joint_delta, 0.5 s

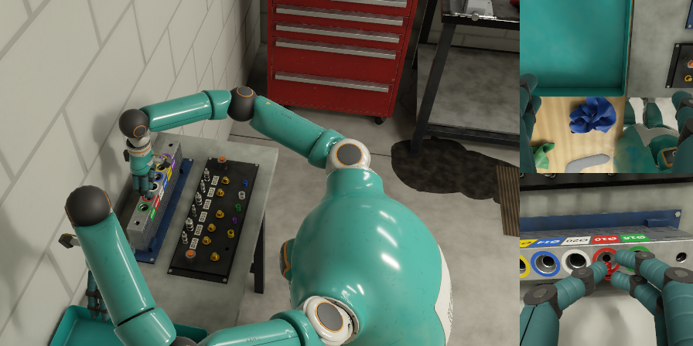R joints 111 48 -67 71 96 -101 -45, 587 -135 138, -1 2 -100, -6 100 2, 4, tips 0 -8 144, 12 16 146, -12 11 145. L joints 138 74 -78 84 -62 115 -44, 469 257 334, 0 0 -100, 0 -100 0, 126, tips 0 75 145, 12 -74 147, -12 -74 147. Torso joints 427. Base. Camera 42 757 1305, 17 -65 -74, -97 -24 -1

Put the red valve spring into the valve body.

R494500499505494508502496t500504498i500500500m500494497 B500500500
